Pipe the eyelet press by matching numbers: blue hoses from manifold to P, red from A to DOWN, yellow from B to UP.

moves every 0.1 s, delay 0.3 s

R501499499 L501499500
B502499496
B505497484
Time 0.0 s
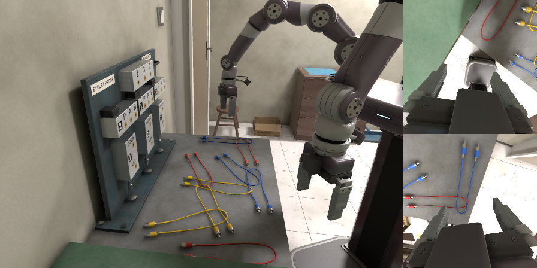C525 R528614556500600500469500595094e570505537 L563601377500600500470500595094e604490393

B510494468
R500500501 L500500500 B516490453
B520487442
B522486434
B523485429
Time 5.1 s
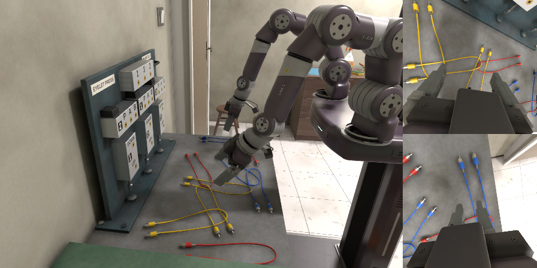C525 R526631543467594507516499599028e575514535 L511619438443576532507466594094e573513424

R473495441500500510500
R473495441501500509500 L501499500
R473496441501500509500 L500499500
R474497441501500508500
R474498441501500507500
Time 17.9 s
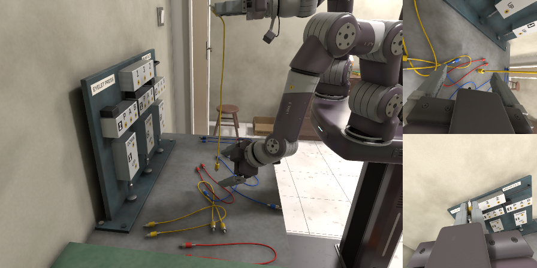C525 R508504460401508511513525596012e611485504 L515617437443563552511443581094e570516415

hold
hold
hold
hold
hold
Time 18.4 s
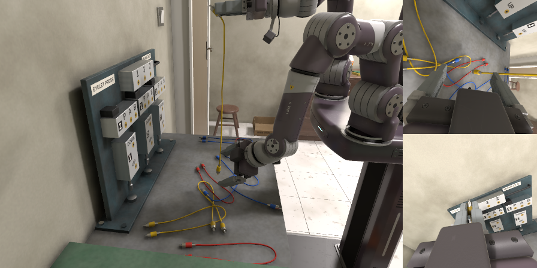C525 R508504460401508511513525596012e611485504 L515617437443563552511443581094e570516415

hold
hold
hold
hold
hold
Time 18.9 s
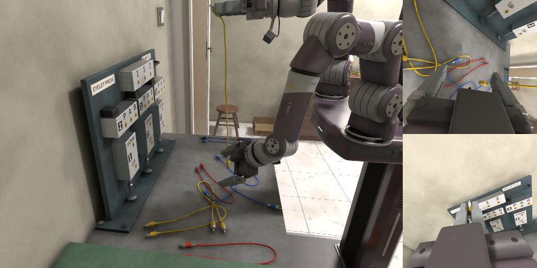C525 R508504460401508511513525596012e611485504 L515617437443563552511443581094e570516415

hold
hold
hold
hold
hold
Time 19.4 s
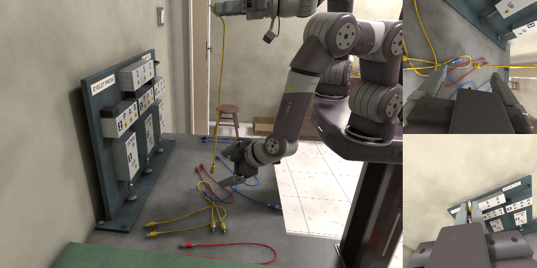C525 R508504460401508511513525596012e611485504 L515617437443563552511443581094e570516415

hold
hold
hold
hold
hold
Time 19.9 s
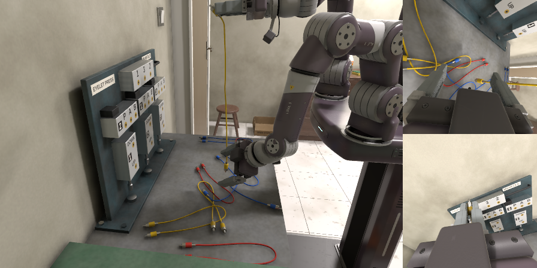C525 R508504460401509511513525596012e611485504 L515617437443563552511443581094e570516415

hold
hold
hold
hold
hold
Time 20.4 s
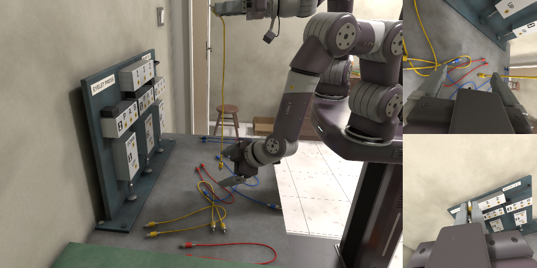C525 R508504460401508511513525596012e611485504 L515617437443563552511443581094e570516415

hold
hold
hold
hold
hold
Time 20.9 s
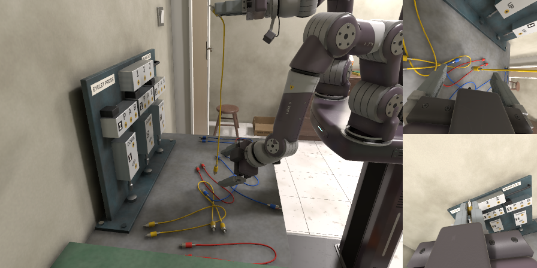C525 R508504460401508511513525596012e611485504 L515617437443563552511443581094e570516415

hold
hold
hold
hold
hold
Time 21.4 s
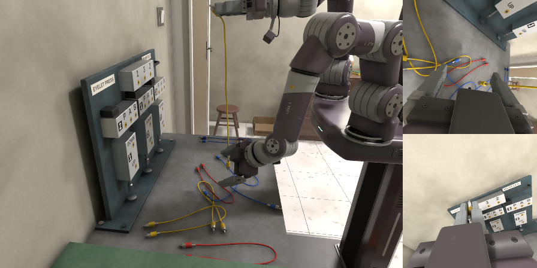C525 R508504460401508511513525596012e611485504 L515617437443563552511443581094e570516415

hold
hold
hold
hold
hold
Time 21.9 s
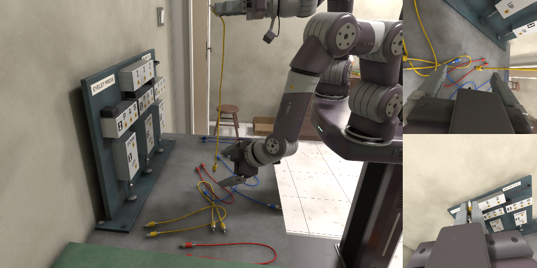C525 R508504460401508511513525596012e611485504 L515617437443563552511443581094e570516415

hold
hold
hold
hold
hold
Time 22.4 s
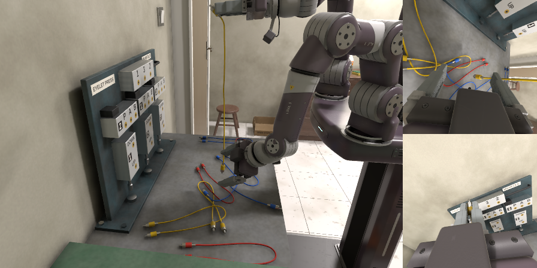C525 R508504460401508511513525596012e611485504 L515617437443563552511443581094e570516415

hold
hold
hold
hold
hold
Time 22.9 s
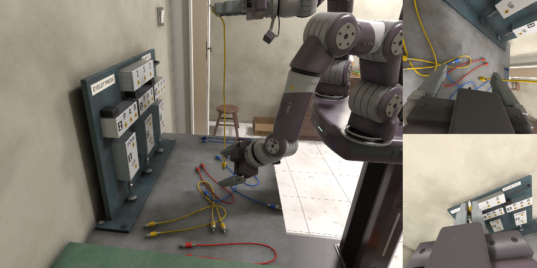C525 R508504460401509511513525596012e611485504 L515617437443563552511443581094e570516415

hold
hold
hold
hold
hold
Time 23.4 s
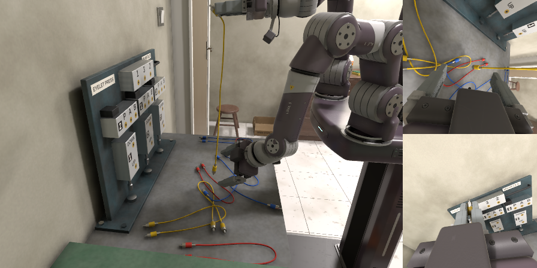C525 R508504460401508511513525596012e611485504 L515617437443563552511443581094e570516415

hold
hold
hold
hold
hold
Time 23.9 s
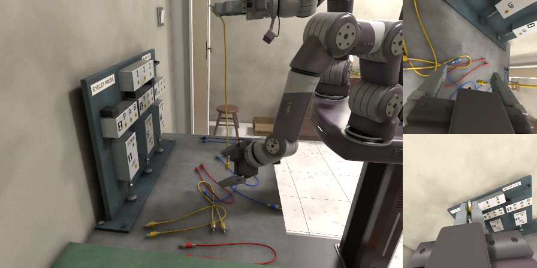C525 R508504460401508511513525596012e611485504 L515617437443563552511443581094e570516415

hold
hold
hold
hold
hold
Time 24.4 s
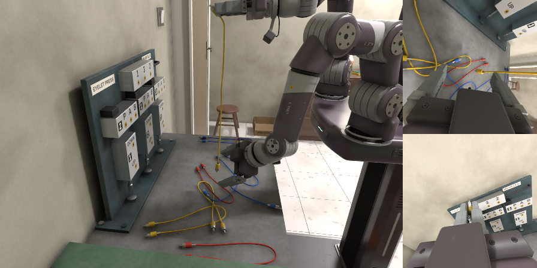C525 R508504460401508511513525596012e611485504 L515617437443563552511443581094e570516415

hold
R502499509500501501500
R501499517500502502500
R501499526500502503500
R501500532500503504500
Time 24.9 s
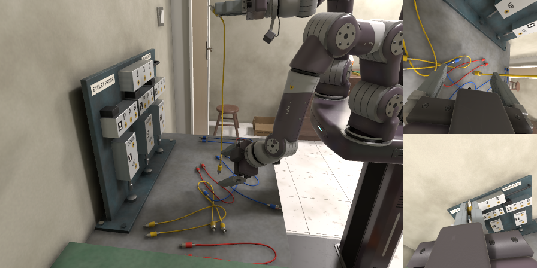C525 R508504460401508511513525596012e611485504 L515617437443563552511443581094e570516415

R502500534500503504500
R501499534501503504500
R501499534501503504500
R501500534501503504500
R502500534501503503500
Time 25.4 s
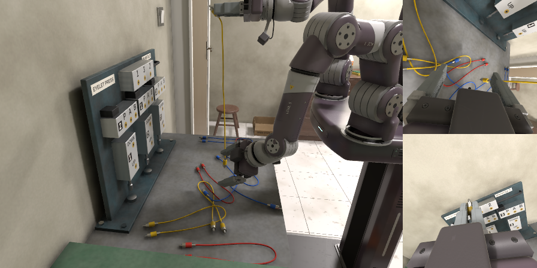C525 R508504473401503515515526595012e613483510 L515617438443563552511443581094e570516415

R502501534501503503500
R502501534501502502500
R501502534501502502500
R501503534
R501504533500501500500
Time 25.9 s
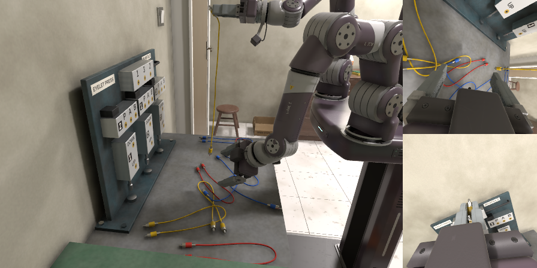C525 R508504491402496519518525595012e617482516 L515617437443563552511443581094e570516415

R501506533500501499500
R502508533500501498500
R502511533500501497500
R501513532499501497500
R501517532499501496500
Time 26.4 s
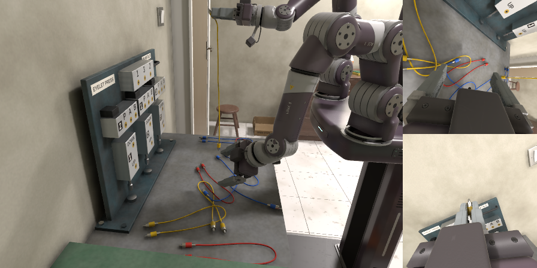C525 R508507508402494521519524595012e621481522 L515617437443563552511443581094e570516415

R501519531498501496500
R501523531498501495500
R501526530498501495500
R501527529498501496500
R502527528498501497500
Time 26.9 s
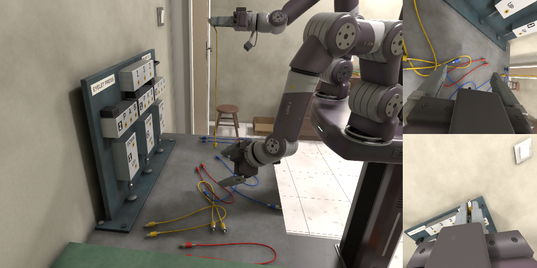C525 R507515525402501522522524595012e623481525 L515617438443563552511443581094e570516415

R502522522498501498500
R502516516e489500503
R508512511500500500500e494499503 Le502501501
R516511508500498501500
R525515509500496502500
